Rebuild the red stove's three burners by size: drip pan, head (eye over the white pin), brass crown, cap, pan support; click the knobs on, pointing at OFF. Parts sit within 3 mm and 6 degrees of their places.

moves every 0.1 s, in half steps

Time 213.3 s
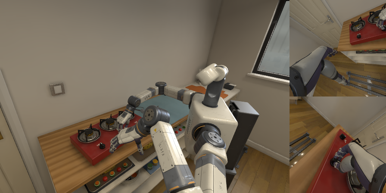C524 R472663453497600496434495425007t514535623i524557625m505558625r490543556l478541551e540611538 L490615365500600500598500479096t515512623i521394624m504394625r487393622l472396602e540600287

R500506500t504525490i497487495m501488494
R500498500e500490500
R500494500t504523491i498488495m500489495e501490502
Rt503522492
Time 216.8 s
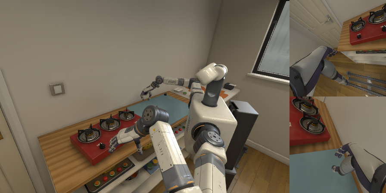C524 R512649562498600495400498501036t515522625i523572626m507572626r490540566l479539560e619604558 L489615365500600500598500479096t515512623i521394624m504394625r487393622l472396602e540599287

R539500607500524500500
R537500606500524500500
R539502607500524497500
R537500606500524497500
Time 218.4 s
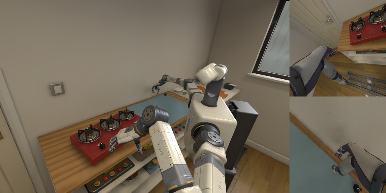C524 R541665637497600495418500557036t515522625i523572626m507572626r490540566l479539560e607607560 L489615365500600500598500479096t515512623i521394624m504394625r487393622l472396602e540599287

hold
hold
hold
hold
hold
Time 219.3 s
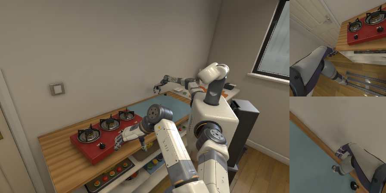C524 R547666644498600496418500557036t515522625i523572626m507572626r490540566l479539560e612607565 L496616371501600500598500479096t515512623i521394624m504394625r487393622l472396602e546599293

B468454500
B466450499
B467451499
B468454500
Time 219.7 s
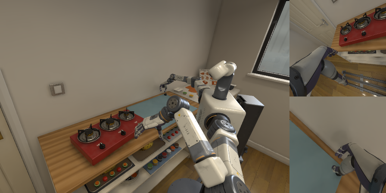C524 R568667663497600496418500557036t515522625i523572626m507572626r490540566l479539560e631607583 L516615390500600500598500478096t515512623i521394624m504394625r487393622l472396602e564599310

B473461500
B479469500
B487481500
B495492500
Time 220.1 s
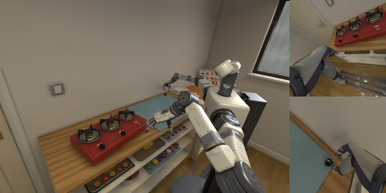C524 R579667673497600495418500557036t515522625i523572626m507572626r490540566l479539560e644607594 L527615400500600500598500478096t515512623i521394624m504394625r487393622l472396602e577599322

hold
hold
hold
hold
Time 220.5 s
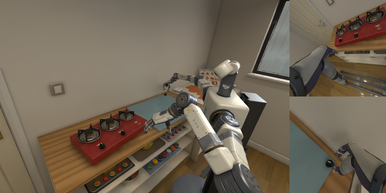C524 R577666672497600496418500557036t515522625i523572626m507572626r490540566l479539560e644607594 L525615399500600500598500478096t515512623i521394624m504394625r487393622l472396602e577599322

hold
hold
hold
hold
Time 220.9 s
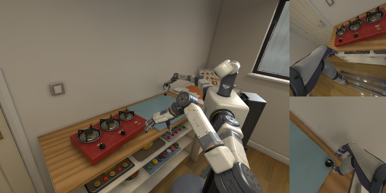C524 R578667672497600496418500557036t515522625i523572626m507572626r490540566l479539560e644607594 L526615399500600500598500478096t515512623i521394624m504394625r487393622l472396602e577599322

hold
hold
R497506500506500501500
R495512497508500501500
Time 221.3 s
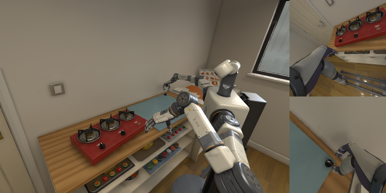C524 R577667672497600498418498557036t515522625i523572626m507572626r490540566l479539560e644607594 L526615400500600500598500478096t515512623i521394624m504394625r487393622l472396602e577599322

R496524495508500501500
R500532497507500499500
R499524498
hold
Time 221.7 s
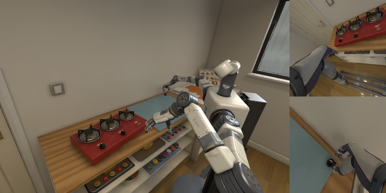C524 R577672672497600502418496557036t515522625i523572626m507572626r490540566l479539560e646607594 L526615400500600500598500478096t515512623i521394624m504394625r487393622l472396602e577599322

hold
hold
R500518500t500507500i500493500m500494500
R499536498501502502500t500513500i500487500m500487500
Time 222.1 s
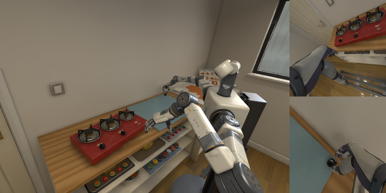C524 R577675672497600502418496557030t515525625i524569626m507569626r490540566l479539560e645607594 L526615399500600500598500478096t515512623i521394624m504394625r487393622l472396602e577599322

R499538498i500487500m500487500
R500526500500500500500t501506499i500496499m500496499
R500512500t503526490i498486495m499488494r500500498l500501498
Rt501506498i500495499m500496498r500500499l500500499
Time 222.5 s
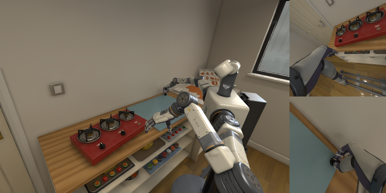C524 R577679671497600502418496558008t515536623i523559625m506560624r490540565l479539559e644609594 L526615399500600500598500478096t515512623i521394624m504394625r487393622l472396602e577599322

R500502500t502523490i498485495m499486494r500500498l500501498
Rt506541476i496476489m498477488r500500497l500500497
Rt509549465i494472485m498473484l501500497
Rt508546469i495474486m498476486r500500497l501501498
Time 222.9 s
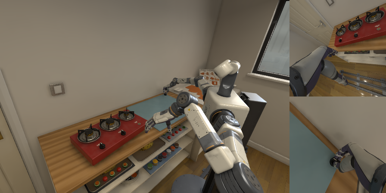C524 R577679671497600502418496557006t515537623i523558625m506558624r490540562l479539556e644609594 L526615399500600500598500478096t515512623i521394624m504394625r487393622l472396602e577599322

Rt507543474i497476488m498478488r500500497l501501498
Rt505537479i496479490m499481490l500501498
Rt504532484i497482492m499484492r500500497l500500498
Rt502525489i497486494m499488494r500501497l500500498
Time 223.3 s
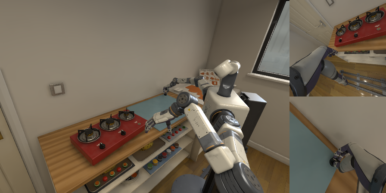C524 R577679671497600502418496557007t515536623i526557625m506558625r490540559l479540554e644609594 L526615399500600500598500478096t515512623i521394624m504394625r487393622l472396602e577599322

R498500497t501517494i495491497m500491496l500501498
R492496483500504500500t501511497i498494498m500494498r500501498l500501498
R486488466500510500500t501510497m501495498
R476484437500516500500r499501499l500501499
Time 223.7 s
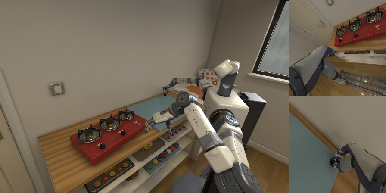C524 R575678666497600502421496561009t515534624i524557625m506558625r490541557l478541551e648607594 L526615400500600500598500478096t515512623i521394624m504394625r487393622l472396602e577599322

R466482415500522500500t502515495i498493497m500494497
R459484400497524500500t502519493i498491497m499492496r499502499
R457484397497526500500t503522491i498489496m499490495
R455486395500528500500t503525489i498488495m499489494
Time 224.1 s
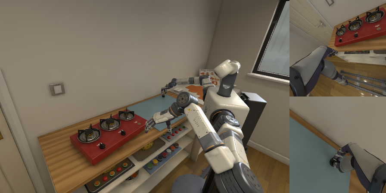C524 R566674645498600502433497574008t515535624i524557625m506558625r490543556l478542551e655604592 L526615399500600500598500478096t515512623i521394624m504394625r487393622l472396602e577599322

R455486395500528500500t504526489i497487495m499488494
R455484395500528500500
R455484395500528500500t504526488i497486494
R455486395500528500500
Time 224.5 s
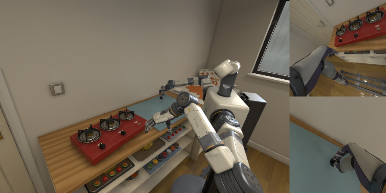C524 R557671623498600504449496586007t515536623i523558625m505558625r490543556l478542551e653605593 L526615399500600500598500478096t515512623i521394624m504394625r487393622l472396602e577599322

R454488393497528500500t503524490
R455486395497528500500
R457486394499526498500e419516508
R455486395499526498500e410514502
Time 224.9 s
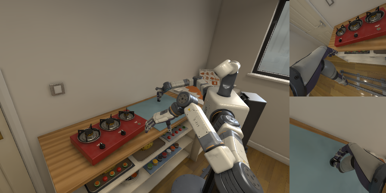C524 R547668601499600503467496594007t515535624i523558625m505558625r490543556l478542551e639608595 L526615399500600500598500478096t515512623i521394624m504394625r487393622l472396602e577599322

R455486395499526498500t503523491i498487495m500489495e401514497
R457488394499528498500e396516491
R457486394500528500500e384516479
R455486395499528498500t502522491i499488495m500490495e384514472
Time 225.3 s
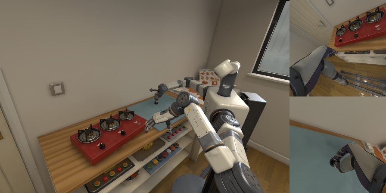C524 R538665579499600503487497599007t515535624i523558625m506558625r490543556l478542551e618611593 L526615399500600500598500478096t515512623i521394624m504394625r487393622l472396602e577599322

R456486392499526498500t502521492e381510462
R457486394500526497500e380498452
R456486392502526499500e381474443
R455486395500528500500i497489496m500491496e385444435
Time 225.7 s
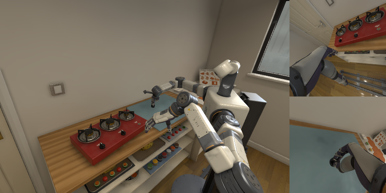C524 R529662556500600504506496600007t515535624i524557625m506558625r490543556l478542551e593610583 L526615400500600500598500478096t515512623i521394624m504394625r487393622l472396602e577599322

R457486397500528500500e396436427 Le502500499
R457484397500526500500e404444418
R458486395500526500500e413452409
R458486395500528500500t502520493i498490496e420462402
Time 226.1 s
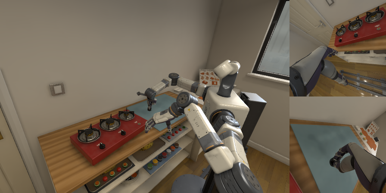C524 R519659534501600504526496596008t515535624i523557625m507558625r490543556l478542551e571598566 L526615399500600500598500478096t515512623i521394624m504394625r487393622l472396602e577600322

R458484395499528498500t502519493e428468396
R457484394499526498500e437474392
R455486395500526500500m499492496e445478385
R455486395501526502500e454482381
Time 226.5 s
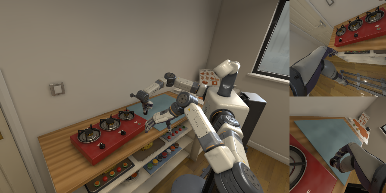C524 R510656512503600504545495589008t515535624i523557625m507558625r490543556l478542551e557592543 L526615399500600500598500478096t515512623i521394624m504394625r487393622l472396602e577599322

R457486397500526500500t503520492m499491496e465484375
R460488404500524500500e475490375
R463490412501522502500t503521492i498489496e483496376
R471496428501518502500t503522491i498488495m499490495e493500391
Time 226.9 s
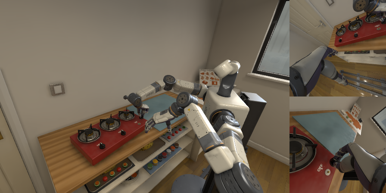C524 R502654492504600505560494580008t515535624i523557625m507558625r490543556l478542551e551591516 L526615399500600500598500478096t515512623i521394624m504394625r487393622l472396602e577599322

R477500445498514501500t503523491e497508408
R485508468498508501500t503522491e499512444
R494518489t503523491m499489495e500514480
R498522501e497516500
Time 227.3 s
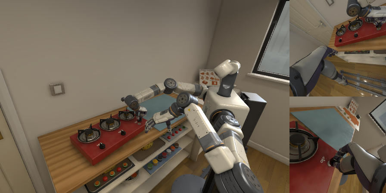C524 R499656486503600504564495577007t515535624i523557625m507558625r490543556l478542551e551593503 L526615399500600500598500478096t515512623i521394624m504394625r487393622l472396602e577599322

R498518501e497518502
R500510500
hold
Rt503522491m499490495
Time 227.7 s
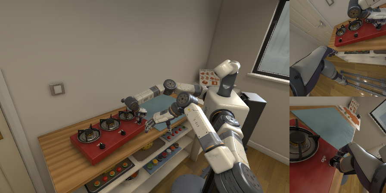C524 R499658486503600504564495577007t515535624i523557625m507558625r490543556l478542551e551595504 L526615399500600500598500478096t515512623i521394624m504394625r487393622l472396602e577599322

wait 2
R500502500
R501506502
R501508502498500501500
R501510502e497508510
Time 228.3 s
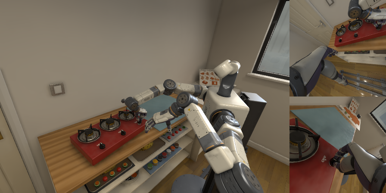C524 R500659486503600503564496577007t515535624i523557625m507558625r490543556l478542551e550595504 L526615399500600500598500478096t515512623i521394624m504394625r487393622l472396602e577599322

R500510500e497516505
R500512500
R500508500
hold
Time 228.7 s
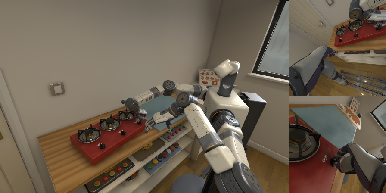C524 R499661486503600503564496577007t515535624i523557625m507558625r490543556l478542551e550598505 L526615399500600500598500478096t515512623i521394624m504394625r487393622l472396602e577599322

hold
R500504500
R500508500
R500514500
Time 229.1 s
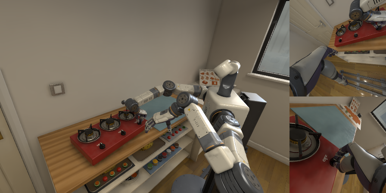C524 R499663486503600503564496577007t515535624i523557625m507558625r490543556l478542551e550598505 L526615399500600500598500478096t515512623i521394624m504394625r487393622l472396602e577599322

R500516500
R500520500e497520500
R500526500t503524491m499489495e498528504
R500532500t503525490i498487495m499488495
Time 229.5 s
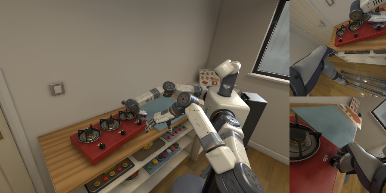C524 R499663486502600503564496577007t515535624i523557625m506558625r490543556l478542551e550600506 L526615399500600500598500478096t515512623i521394624m504394625r487393622l472396602e577599322

R500536500t504528487i498486494m499487493
R500538500
R500540500
R500532500t504530486i497484493m498485493
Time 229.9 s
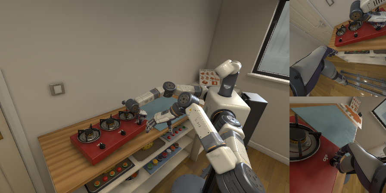C524 R500663486501600503564497577007t515535623i524557625m507558624r490543556l478542551e550601506 L527615399500600500598500478096t515512623i521394624m504394625r487393622l472396602e577599322

R500522500t504534484i496483493m498484492
R500512500t504535482i496482492m499483491
R500502500t505535483m500483492e499492493
R502496499t506534483e501486492
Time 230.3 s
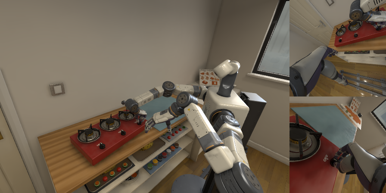C524 R499663486502600503564496577007t514535623i524557625m502557624r490543556l478542551e550600506 L526615400500600500598500478096t515512623i521394624m504394625r487393622l472396602e577599322

R503492498
R502492499t505532485i496484493m503485492
Rt503529487i497485494m502486493
Rt503526489i497487495m501488493
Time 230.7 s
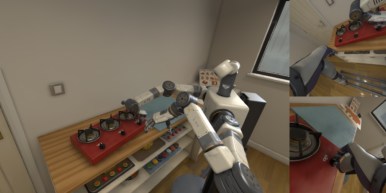C524 R500663486503600503564496577007t515535623i524557625m507557625r490543556l478542551e550599505 L526615399500600500598500478096t515512623i521394624m504394625r487393622l472396602e577599322

Rt502523491i499488495m498489494
Rt501517494i498491497m499492496
Rt500506498i500497499m500497499
R500492500t500499500i500501500m501501500
Rt500497500i500503500m501503500
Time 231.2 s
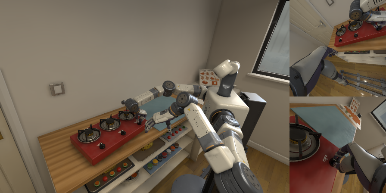C524 R499662486503600503564496577011t515533624i524559626m507559626r490543556l478542551e550599505 L526615399500600500598500478096t515512623i521394624m504394625r487393622l472396602e577599322

R500492500t500496500i500505500m501505500
R503482498t500484500i500517500m500517500r500498504l501498503e499482496
R505466496t500474500i500527500m500527500r500499503l500499503e503466498
R507442492498500501500t500466501i500534500m499534500r500498507l500499504e506448498
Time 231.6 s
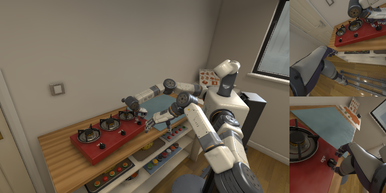C524 R500656486502600503564496577050t515515624i524580626m507580626r490542559l478541553e550595505 L526615399500600500598500478096t515512623i521394624m504394625r487393622l472396602e577599322

R510424490t500474500i500525499r500500504l500499502e513432494
R513410490498500501500r500500504l501497504e518422491
R513406487497500502500r500500502l501498503e523420487
R511410489r500500502l501499504e525426480
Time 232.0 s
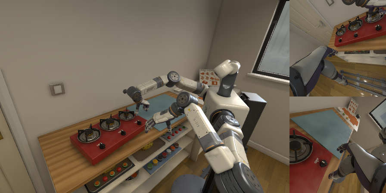C524 R502638483500600501564499577089t515494624i524599625m506598626r490541564l478538558e554579504 L526615399500600500598500478096t515512623i521394624m504394625r487393622l472396602e577599322

R510418490498500501500m500501500r500500502l501500502e529434475
R507448492498500501500r500500502e519460482
R505478493r500499501l500501501
R502496499r500499501
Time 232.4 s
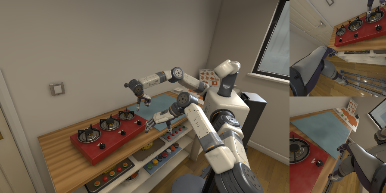C524 R504628481500600500564500577090t515494624i524599625m506599626r490541566l479539560e558570500 L526615399500600500598500478096t515512623i521394624m504394625r487393622l472396602e577599322

hold
hold
hold
hold
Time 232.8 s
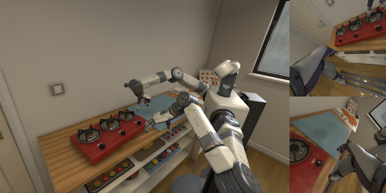C524 R504628482500600500564500577090t515494624i524599625m506599626r490540566l478539560e558570500 L526615399500600500598500478096t515512623i521394624m504394625r487393622l472396602e577599322

hold
hold
hold
hold
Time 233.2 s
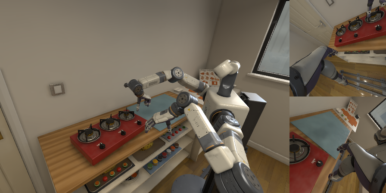C524 R504628482500600500564500577090t515494624i524599625m506599626r490540566l478539560e558570500 L526615399500600500598500478096t515512623i521394624m504394625r487393622l472396602e577599322

hold
hold
hold
hold
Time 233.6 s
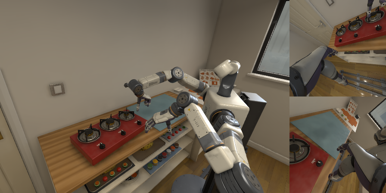C524 R504628482500600500564500577090t515494624i524599625m506599626r490540566l478539560e558570500 L526615399500600500598500478096t515512623i521394624m504394625r487393622l472396602e577599322

done
